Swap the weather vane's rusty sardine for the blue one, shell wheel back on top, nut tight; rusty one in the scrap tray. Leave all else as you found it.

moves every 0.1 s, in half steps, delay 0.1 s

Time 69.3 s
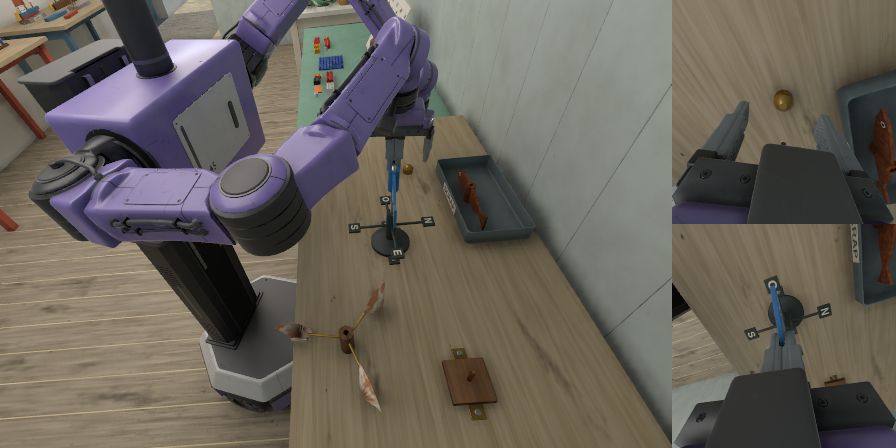C546 R521604386500600500599500489004e474561317 L541637442500600500588500453079e491527483

R499570498
R500556500
R500540500
R500530500500500500524
hold
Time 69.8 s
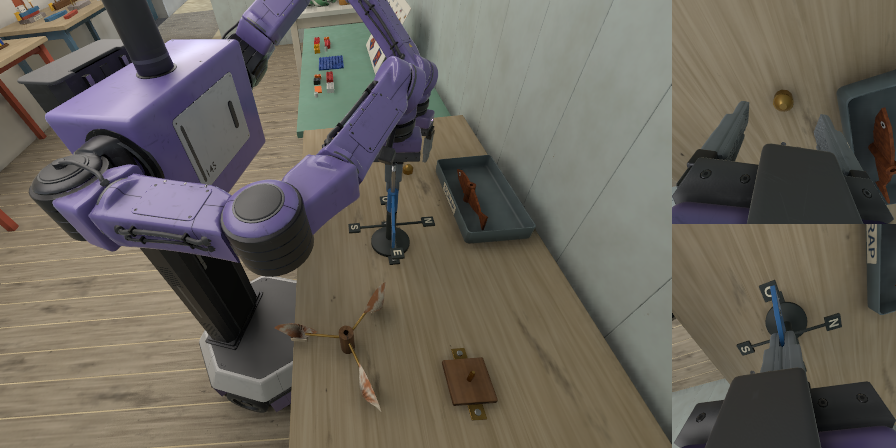C546 R521617386500600500599500489005e475569316 L541637442500600500588500453079e491527483

hold
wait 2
R500500500
hold
hold
R500486500e502500504
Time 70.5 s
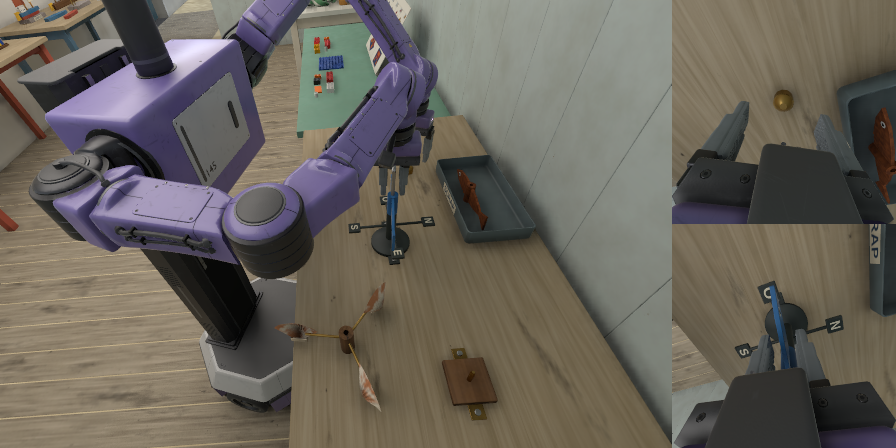C546 R521618386500600500599500489028e475570316 L541637442500600500588500453079e491527483

R500468500500500500540
R500436500500500500540
R500404500499500498527e499444507
R498378501e497426513
R497366499e490416512
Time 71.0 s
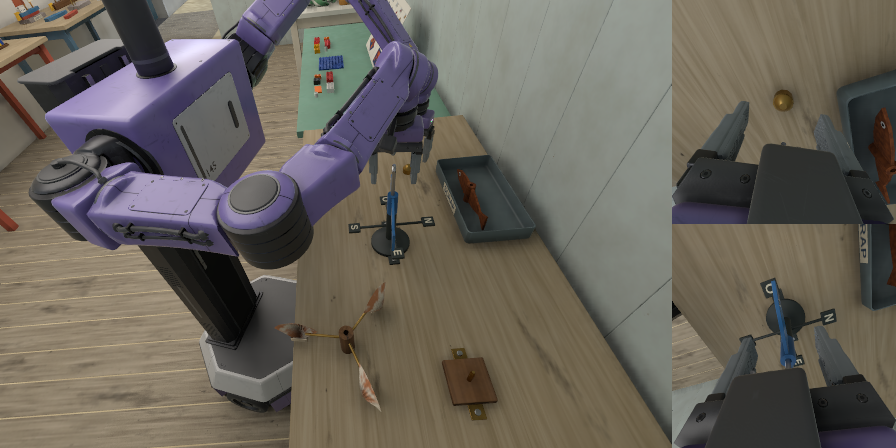C546 R521608386500600500599500489070e475566316 L541637442500600500588500453079e491527483

R494378492e488422508
R489400479e483434493
R481432453e479460466
R471460425e470478435
R462482396e457496405
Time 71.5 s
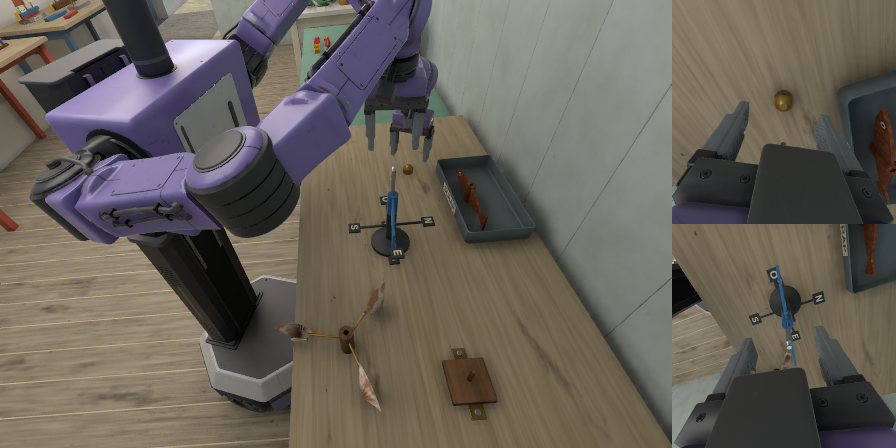C546 R519587382501600500599499489070e472552316 L541637443500600500588500453079e491527483

R451496375e444504387
R446506361e431512380
R443514359e423522382
R444522356499500503500e415530388
R443530359e408536396
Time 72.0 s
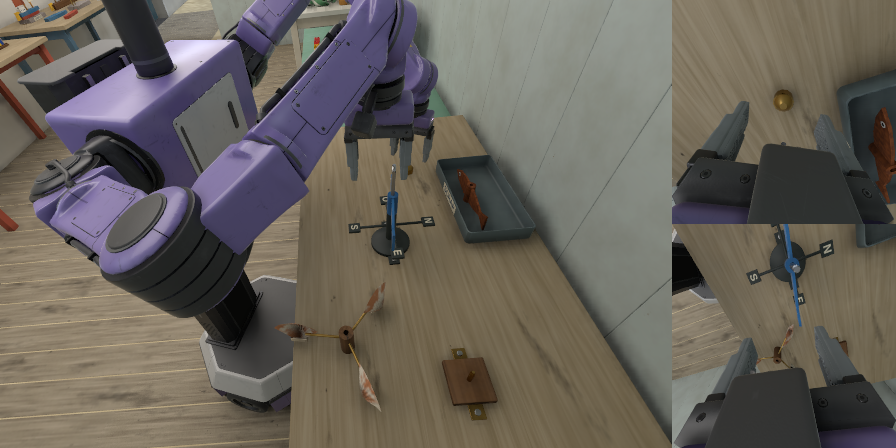C546 R510587357502600500599498489070e461553295 L541637442500600500588500453079e491528483

R445540360e401540404
R445552364e400550416
R449568371
R454584380
R459604395
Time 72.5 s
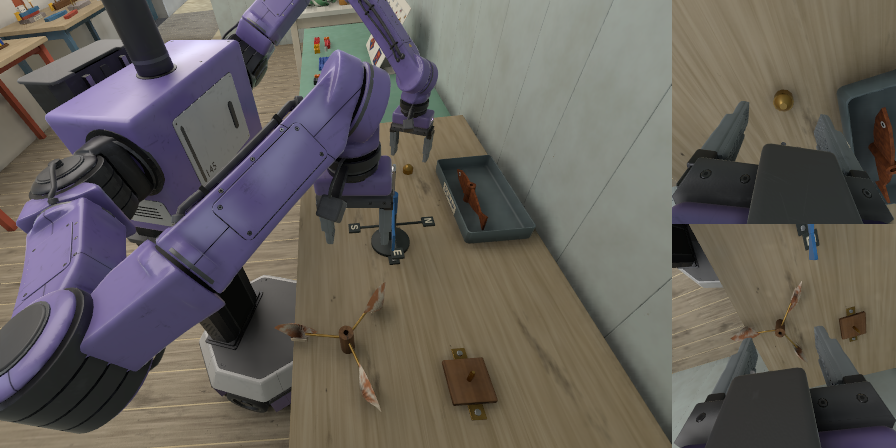C546 R499596330501600500599499489070e442561276 L541637442500600500588500453079e491528483

R465618412
R474626435e429560475
R483622457e447556484
R490600476e470544493
R495572489
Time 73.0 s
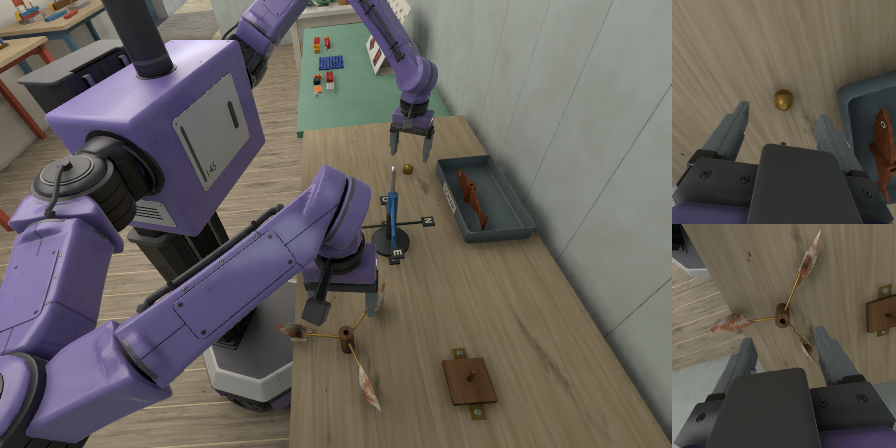C546 R494619315500600500599500489070e426573268 L541637442500600500588500453079e491528483

R498542496
hold
hold
hold
hold
R500508500500500500474
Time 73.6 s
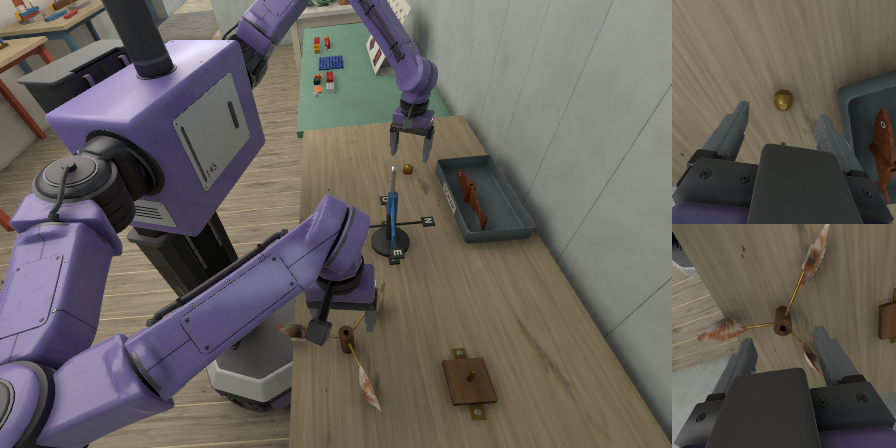C546 R493626314500600500599500489070e424577268 L541637442500600500588500453079e491528483

R500518500
R498532501
R500540500
R500546500
R500548500
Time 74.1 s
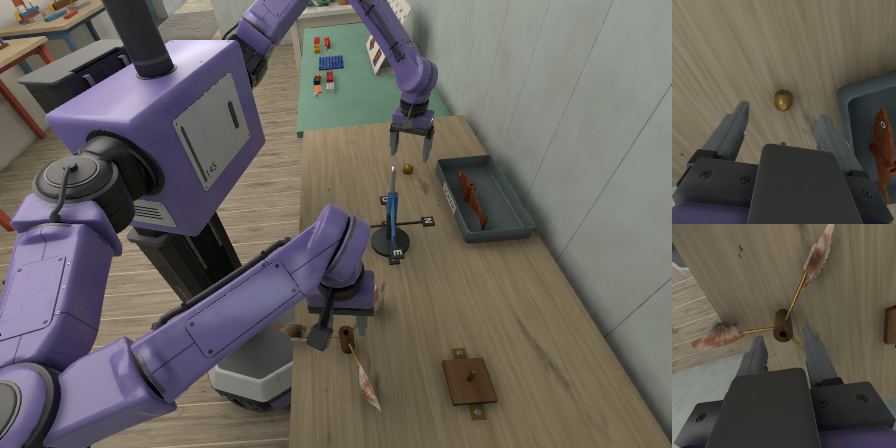C546 R493632314500600500599500489044e423579268 L541637442500600500588500453079e491528483

R498544501
R497536499
hold
R500510500
R500504500
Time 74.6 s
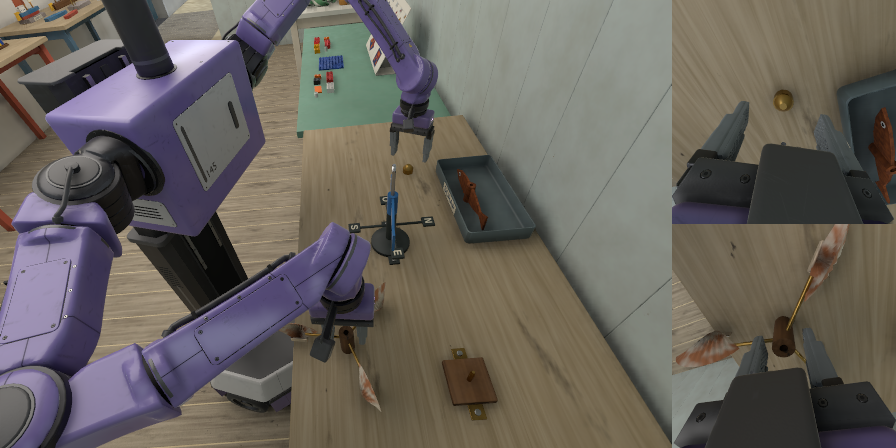C546 R493638314500600500599500489044e423581268 L541637442500600500588500453079e491528483

R500502500500500500460
R500500500500500500460
R500500500500500500475
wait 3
R500488500e497502499
R500470500e500498500
R500438500
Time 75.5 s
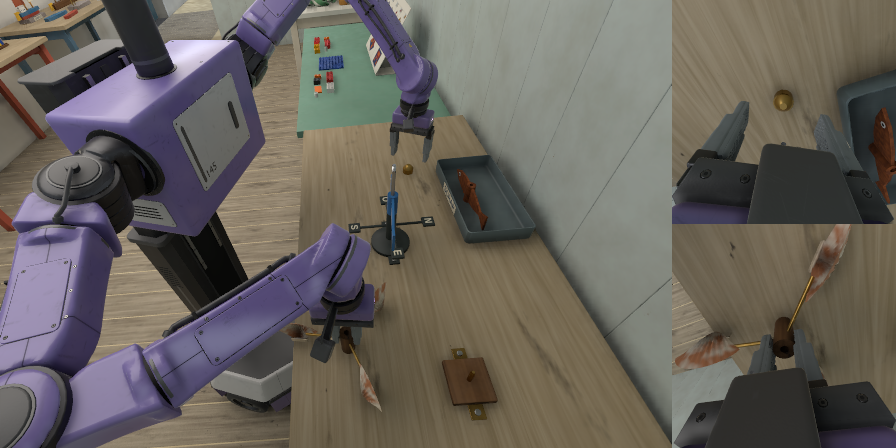C546 R493639314500600500599500489025e423581268 L541637442500600500588500453079e491528483

R500408500
R499380503
R501364506
R504356513e526448503
R509356522e537446511
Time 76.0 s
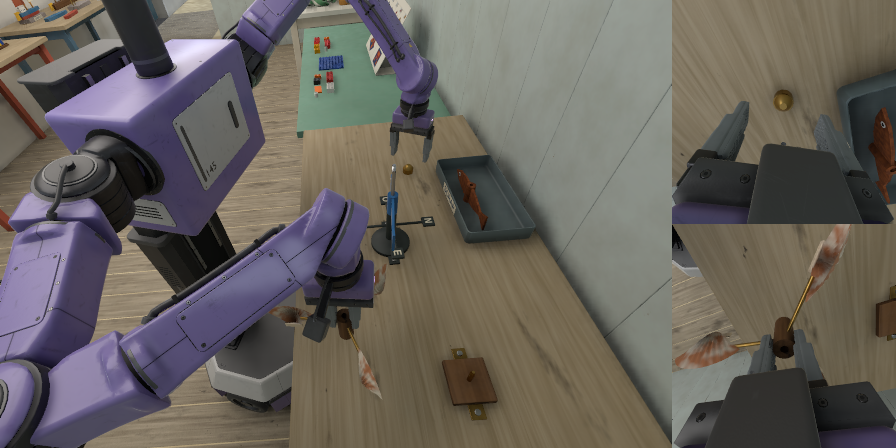C546 R493621314501600500599499489025e424575268 L541637442500600500588500453079e491527483

R517360538e555442520
R522366554e562436525
R530378574
R537394591
R545414607
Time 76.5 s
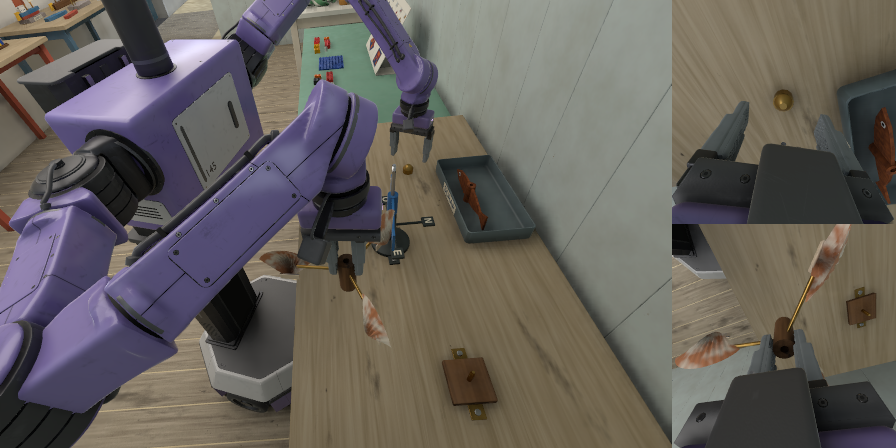C546 R497594322500600500599500489025e434563272 L541637442500600500588500453079e491527483

R550434618e592440572
R555454627e595454582
R557470632e592466590
R556484635e589476598
R556494635e583484604
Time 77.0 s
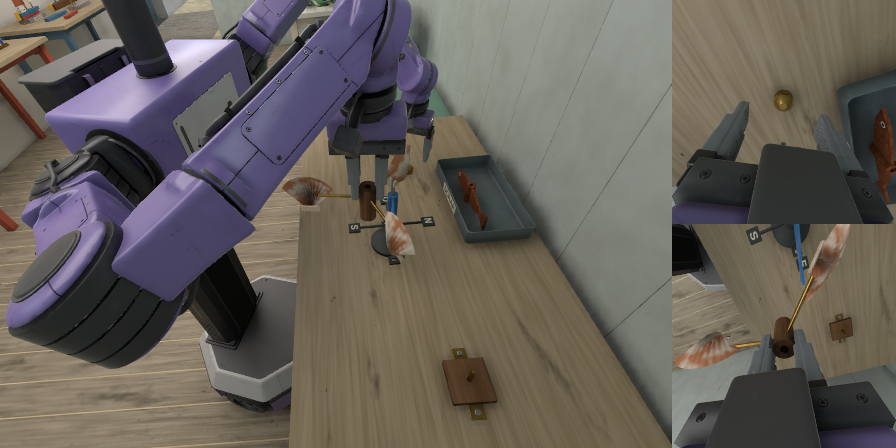C546 R506581345500600499599500489025e452551286 L541637442500600500588500453079e491527483

R553500628e574490604
R549502616e563496598
R540504594
R530506570
R521508547
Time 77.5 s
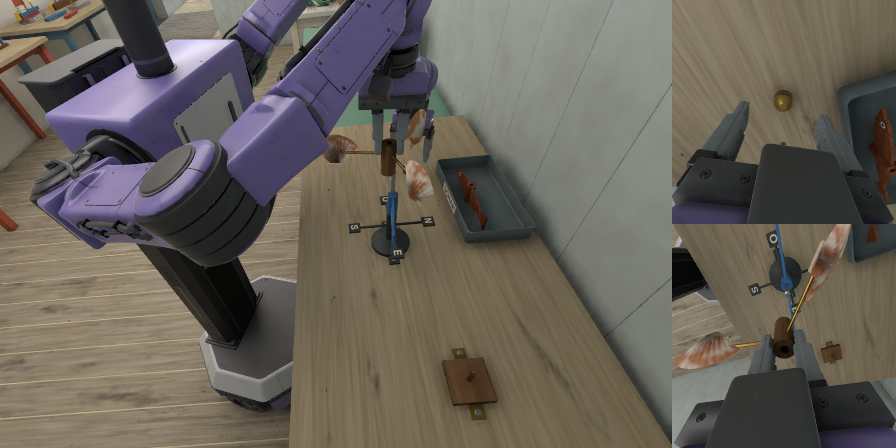C546 R517580369500600499599500489025e467548306 L541637442500600500588500453079e491527483

R514510533
R510508520
hold
hold
hold
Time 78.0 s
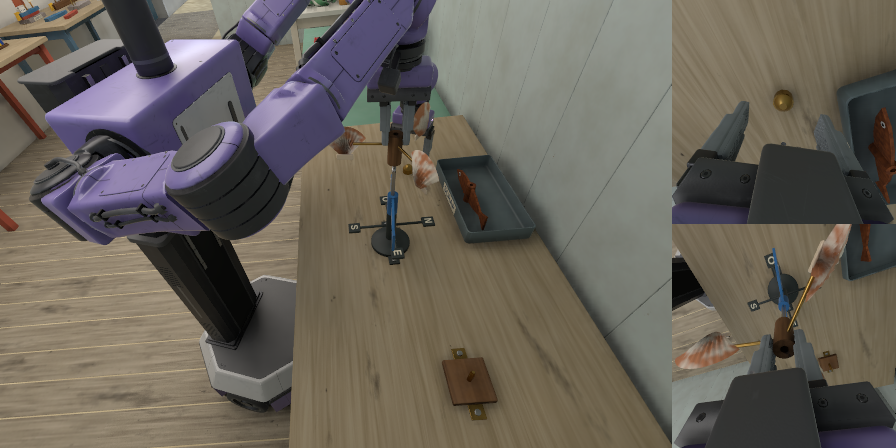C546 R520582377500600500599500489025e470548313 L541637442500600500588500453079e491527483

hold
R497502499
R499506498
R499510498
R499512498
R500512500
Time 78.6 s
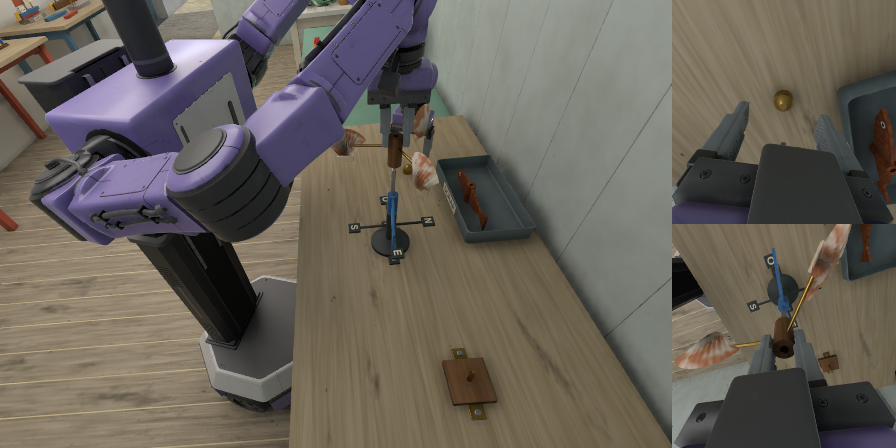C546 R520583376500600500599500489025e470549312 L541637442500600500588500453079e491527483

R498512501
R498512501
R500512500
R500514500
R500514500
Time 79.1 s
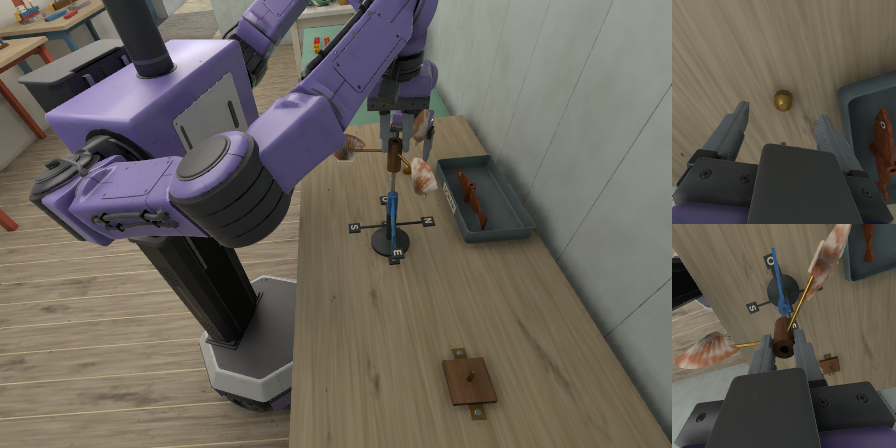C546 R520585376500600500599500489025e470550312 L541637442500600500588500453079e491527483

hold
R498506501
hold
hold
hold
R500508500e502510499 L500508500500500500470
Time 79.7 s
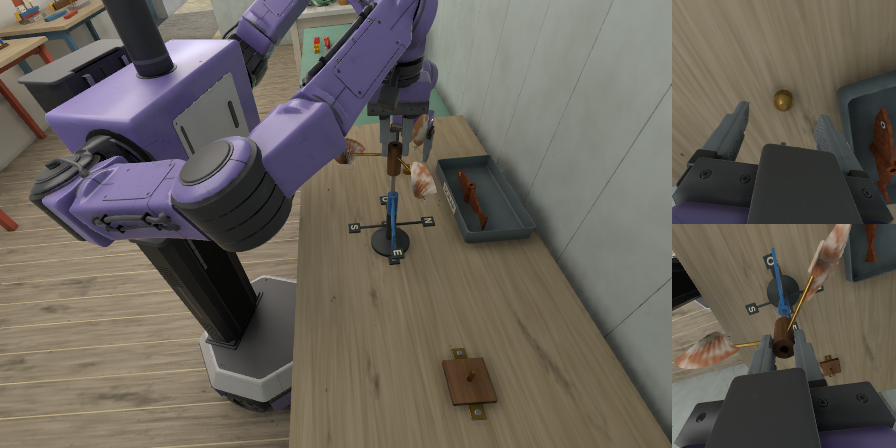C546 R520587377500600500599500489025e470551312 L541637442500600500588500453079e491527483

R500520500e502518495 L500518500
R500540500e505534493 L500532500
R502556499e507542492 L500542500
R499562498 L500550500
R499556498 L500552500
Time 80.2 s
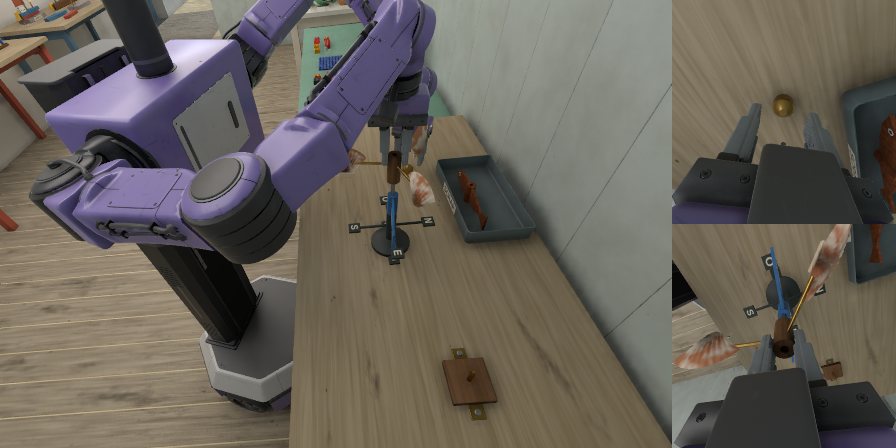C546 R520594377500600500599500489025e471556311 L541642442500600500588500453049e493529482

R499544498 L498546501
R500532500 L498536501
R500520500
hold
hold
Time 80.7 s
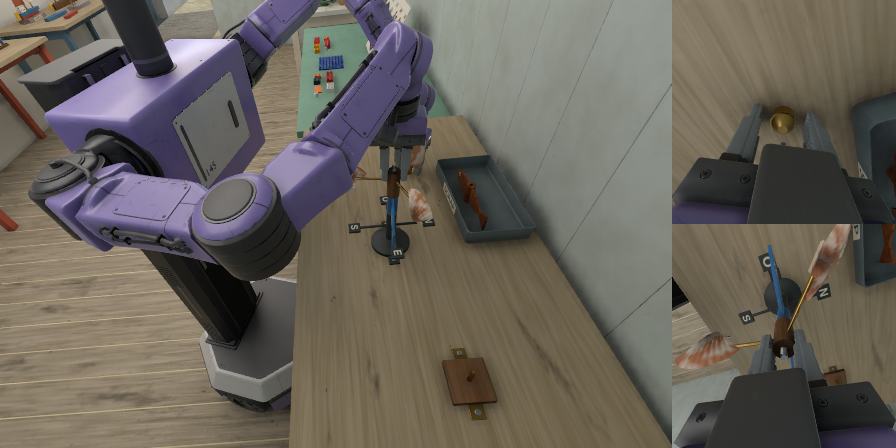C546 R520601376500600500599500489025e472561309 L541649442500600500588500453049e497533480

R498502501500500500519 L500500500500500500460
L500500500500500500460
L500500500500500500460
R500500500 L500500500500500500490
L500500500500500500490
L500500500500500500490
hold
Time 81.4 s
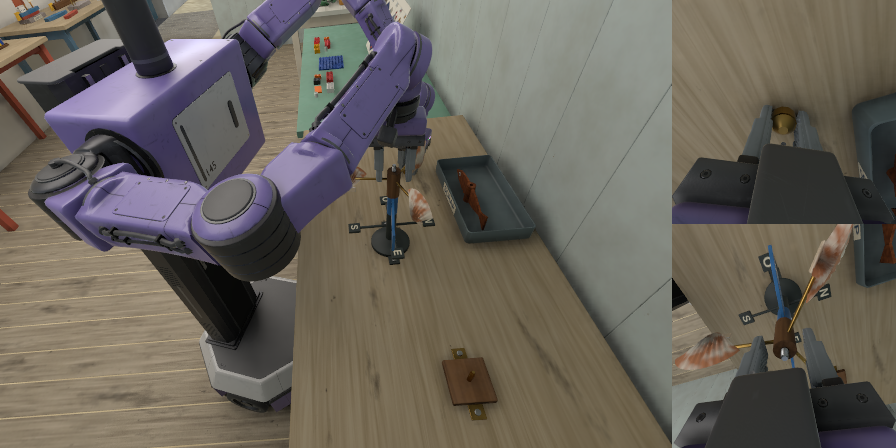C546 R520602376500600500599500489044e472561309 L541650442500600500588500453028e497533479

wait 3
R500488500 L500488500
R499472498 L500472500500496500500e487488509
R496442497 L500442500500494500500e472474516
R492416493 L497414499500490500500e461460520
R482404482 L498384501500488500500e448448521
R470408466500500500540 L498368501500484500500e441444521
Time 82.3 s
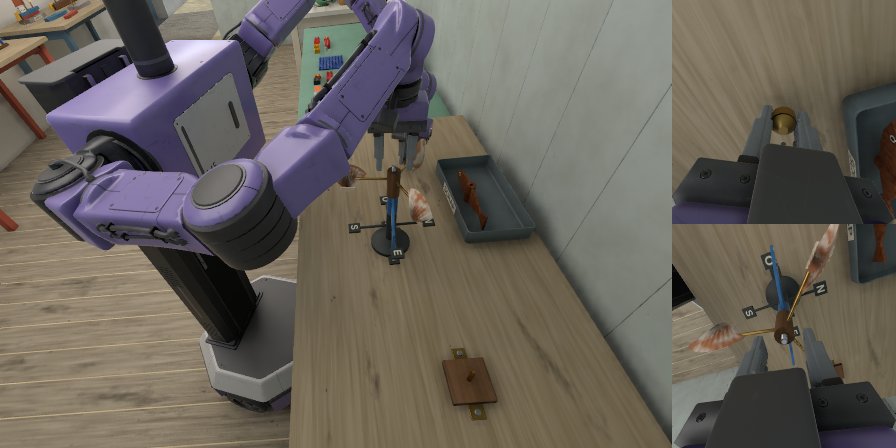C546 R520593376500600500599500489044e471557310 L541641442500600500590500456028e494530481

R451430442500500500540 L499358498500484500500e437444518
R434452421500500500540 L497356495501484502500e437448513
R419472404500500500517 L496356484501484502500e441450503
R410488395 L492360470501482502500e445452489
R404496389 L483372448500482500500e454452471
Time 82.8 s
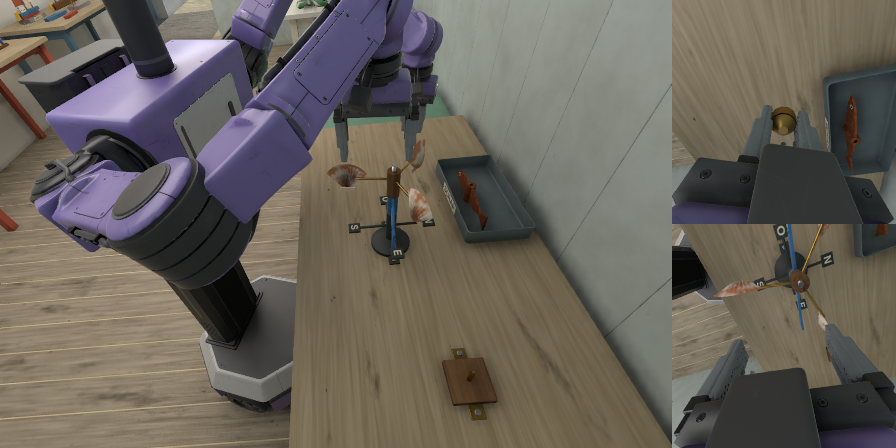C546 R509581363501600500599499489094e463548299 L540613442500600499594500466028e481519485

R403500387 L477388427500484500500e462454456
R403500387 L469412402500484500500e474460439
R403500387 L464438384500484500500e486466427
R403500387 L460462370500484500500e492472417
R404502389 L457480365500484500500e497478410
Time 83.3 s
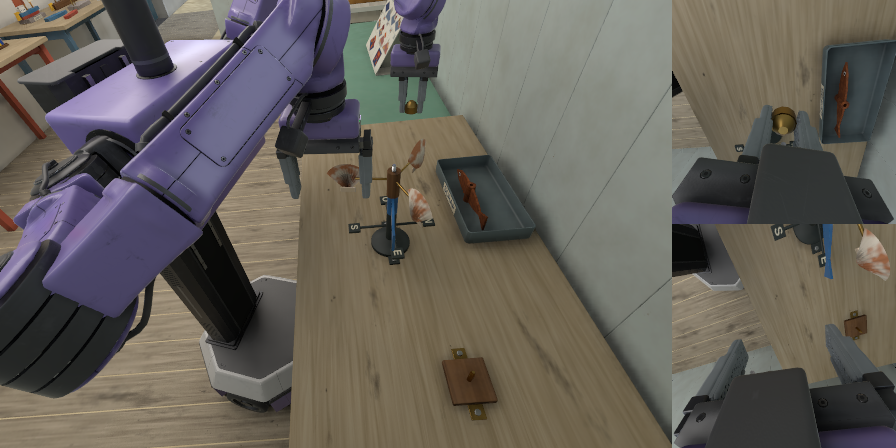C546 R490580341502600500599498489094e443550279 L535594425500600500597500477028e474510476

R410502395 L456492363498484501500e500486406
R417502405 L456498363498482501500e499490404
R436500425 L456500363498482501500e501496403
R453502447 L456502363500484500500e498500403
R474502470 L460502370500484500500e496506408
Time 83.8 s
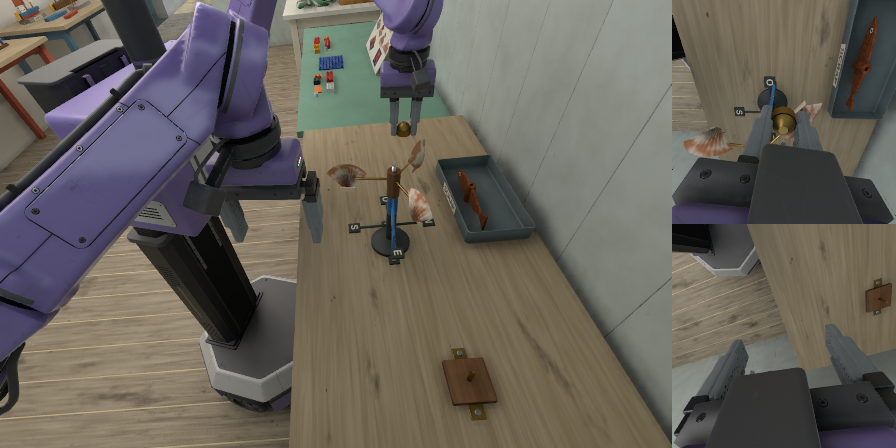C546 R473580322501600500599499489094e418556268 L527592398500600500599500489028e474507457

R488502486 L463502382498486501500
L472500409497488499500
L479500436
L489500465
L495500485
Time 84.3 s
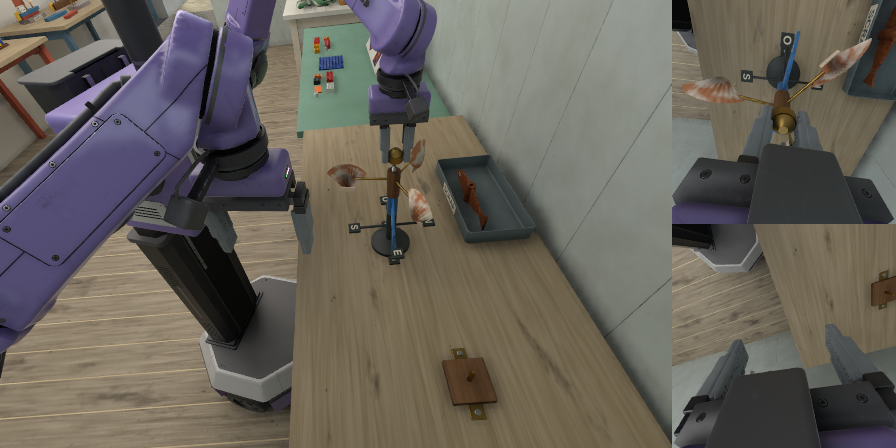C546 R471580319501600500599499489094e414557267 L520592378500600500600500497028e473508441

hold
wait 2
L500500500
L500504500
L501508502
L501510502
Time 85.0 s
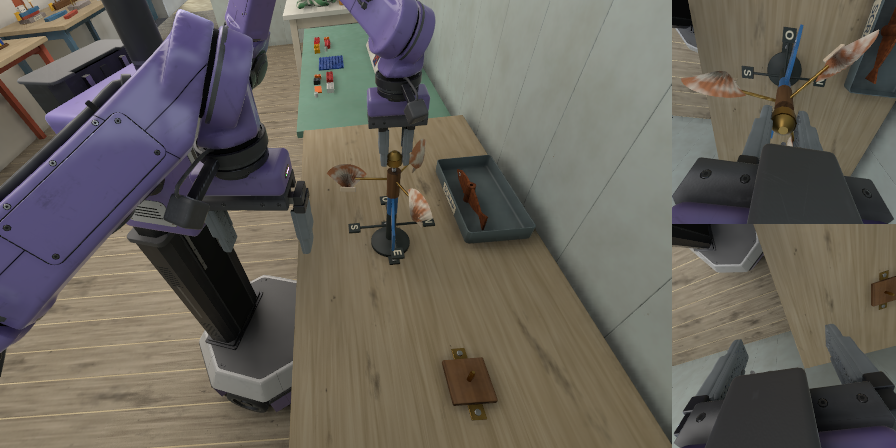C546 R471580320501600500599499489094e414557267 L520593377500600500600500497028e472508440

L501510502
L500510500
L500512500
L500512500
L500510500
